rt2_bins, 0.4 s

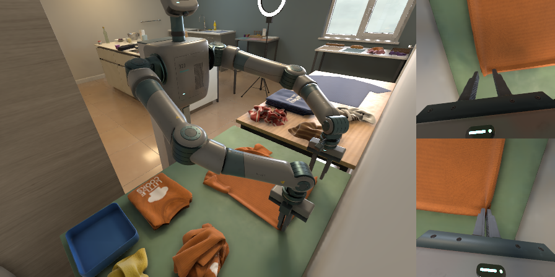R 757 -159 19, 0 -1 -100, 100 -1 0, 5. L 755 164 47, 1 0 -100, -100 0 -1, 40. Base. Camera 852 -616 699, -59 57 -57, 72 70 -4

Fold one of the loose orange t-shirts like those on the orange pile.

0 128 128 128 128 128 128 242 94 125 172 128 128 148 174 128 128 128
